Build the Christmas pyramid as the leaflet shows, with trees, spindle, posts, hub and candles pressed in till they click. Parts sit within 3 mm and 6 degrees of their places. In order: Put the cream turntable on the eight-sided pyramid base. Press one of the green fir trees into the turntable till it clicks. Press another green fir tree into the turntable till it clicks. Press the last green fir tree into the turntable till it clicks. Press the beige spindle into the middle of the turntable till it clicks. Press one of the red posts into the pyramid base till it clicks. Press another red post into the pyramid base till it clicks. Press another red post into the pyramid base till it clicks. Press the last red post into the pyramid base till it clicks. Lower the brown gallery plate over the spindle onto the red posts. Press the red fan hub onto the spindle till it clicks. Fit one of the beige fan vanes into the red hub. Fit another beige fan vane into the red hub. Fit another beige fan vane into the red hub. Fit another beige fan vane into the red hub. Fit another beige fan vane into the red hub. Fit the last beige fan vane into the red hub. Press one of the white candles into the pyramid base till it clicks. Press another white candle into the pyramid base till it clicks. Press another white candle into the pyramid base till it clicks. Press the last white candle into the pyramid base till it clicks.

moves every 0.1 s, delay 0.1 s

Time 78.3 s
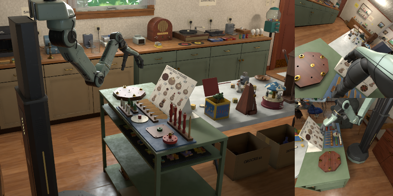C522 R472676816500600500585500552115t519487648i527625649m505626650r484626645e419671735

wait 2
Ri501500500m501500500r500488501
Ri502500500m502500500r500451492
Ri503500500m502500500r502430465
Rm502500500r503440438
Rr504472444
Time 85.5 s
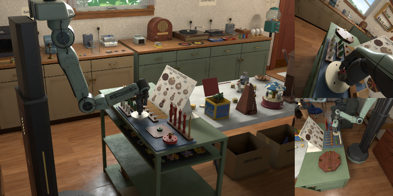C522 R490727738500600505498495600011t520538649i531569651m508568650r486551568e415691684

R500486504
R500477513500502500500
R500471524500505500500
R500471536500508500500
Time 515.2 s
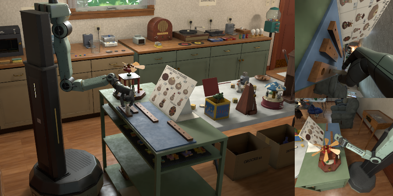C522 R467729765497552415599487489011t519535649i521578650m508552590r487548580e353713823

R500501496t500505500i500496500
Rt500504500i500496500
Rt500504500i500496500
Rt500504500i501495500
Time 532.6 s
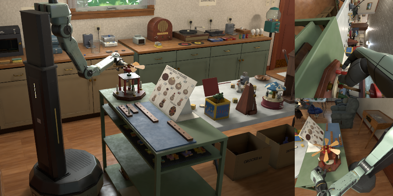C522 R463727886506561421600495504011t519535649i521578650m508552589r487548580e378703859

R450504480507495506500
R453502473507497506500
R457500467507498507500
R463498461507499507500
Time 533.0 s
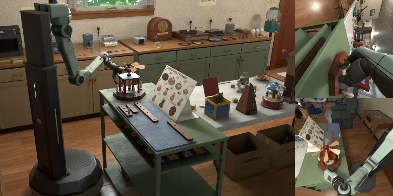C522 R442729878508570429599502513011t519535649i521578650m508552589r487548580e364710842

R469495455506500506500
R478492450506501505500
R486491448505503505500
R493490446504504504500
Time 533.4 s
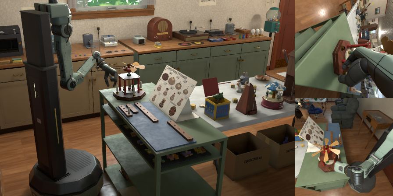C522 R428727859503578438598509516011t519535649i521578650m508552589r487548580e352713824

R500489447503503502500
R505489451502503501500
R508489455501503500500
R511490458500502500500
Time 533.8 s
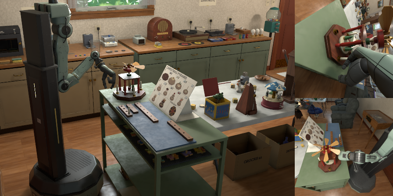C522 R427723837496582443598513512011t519535649i521578650m508552589r487548580e343712816

R513491459500501499500
R515492459500501498500
R517492459
R519492460499500498500
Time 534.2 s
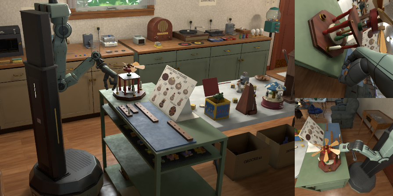C522 R432719821495583444599512510011t519535649i521578650m508552589r487548580e339712819

R521493459498499497500
R523495457498499496500
R524496456498498496500
R526498454497496495500
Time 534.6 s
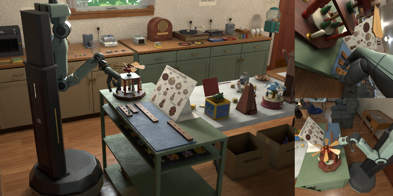C522 R442716801498583444599509511011t519535649i521578650m508552589r487548580e344713823

R527501453496494494500
R527503454495492493500
R525507455495490492500t501499500
R523512455495487491500
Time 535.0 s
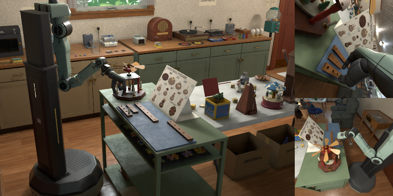C522 R455716782509580441598503519011t519535649i521578650m508552589r487548580e350713823

R519517458496485491500
R515519463496485491500
R509519470496486491500
R504517478497488493500
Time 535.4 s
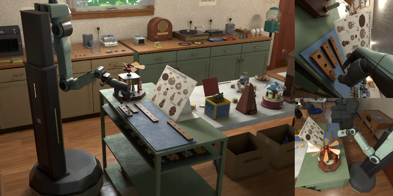C522 R465723764531575441592493539012t520534649i521578650m508552589r487548580e352713823

R502512485498492495500
R503507491499496497500
R503503495
hold
